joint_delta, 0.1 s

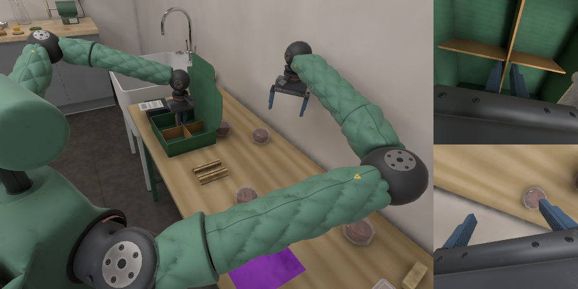R joints 118 53 -103 93 -74 98 -141, 803 -379 225, 0 0 -100, 0 100 0, 110. L joints 117 31 -116 105 110 -74 119, 744 61 66, -1 0 -100, -80 60 1, 16. Torso joints 450. Base. Camera -87 -479 702, 73 31 -61, 42 -91 3

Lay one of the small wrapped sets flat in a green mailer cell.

L516496525500513476471500 B500500500
